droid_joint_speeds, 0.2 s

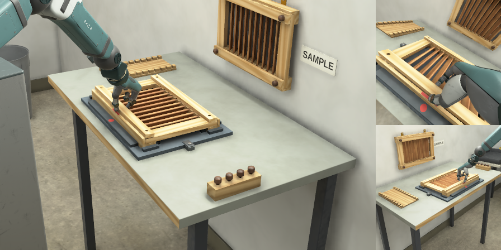R joints 70 61 75 10 33, 332 -643 50, 31 10 -94, -10 -99 -14, 14, tips 15 27 124, 15 67 125, 6 45 62. Torso joints 748. Base. Camera -900 236 763, 65 -61 -46, -68 -73 1

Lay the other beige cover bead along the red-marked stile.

[0.00, 0.00, 0.00, 0.00, 0.00, 0.82, 0.002, -0.030, 0.003, -0.002, 0.033, 0.003, 0.000, 0.000, 0.000, 0.000, 0.000, 0.000, 0.00]
